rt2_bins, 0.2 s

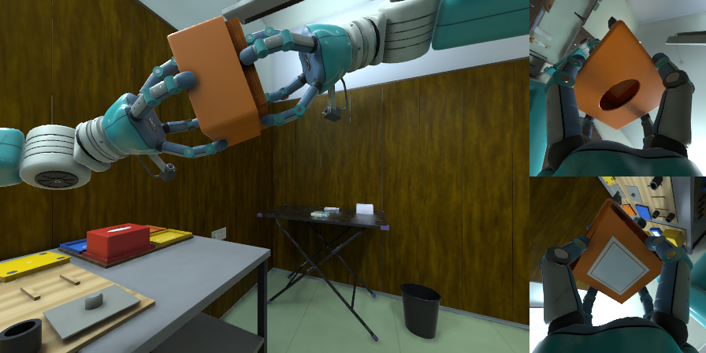R 451 12 373, 3 94 -33, -99 6 8, 97, tips 0 -55 124, 54 0 124, 0 55 124, -55 0 124. L 452 87 344, 0 -93 36, 100 0 -1, 115, tips 0 64 124, 62 0 125, 0 -64 124, -62 0 125. Base. Head 0 0. Camera 168 0 243, 100 0 0, 0 -100 0

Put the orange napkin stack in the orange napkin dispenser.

0 129 129 127 128 128 128 72 128 122 127 138 126 128 127 141 128 118 126 128 128 128 128 128 128 128 53 128 128 128 128 128 128 128 128 128 128 128 128 128 128 128 128 128
